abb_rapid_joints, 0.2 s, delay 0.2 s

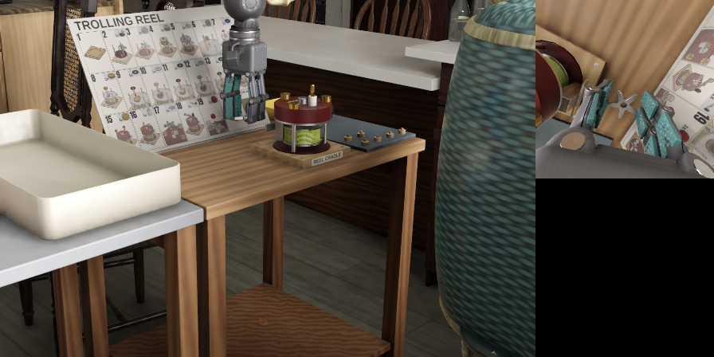R joints 126 29 55 103 -62 -70 -37, 727 -72 71, 1 0 -100, 99 10 1, 50. Torso joints 439. Camera -363 1101 473, 62 -71 -33, -75 -66 1
MoveAbsJ [126.0,29.2,55.4,102.8,-61.8,-70.3,-36.7], vmax, fine, tool0;
g_MoveTo 49.8;
Set_torso [438.8];

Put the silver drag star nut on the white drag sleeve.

MoveAbsJ [131.5,33.4,61.4,107.7,-58.7,-78.2,-52.4], vmax, fine, tool0;
g_MoveTo 41.9;
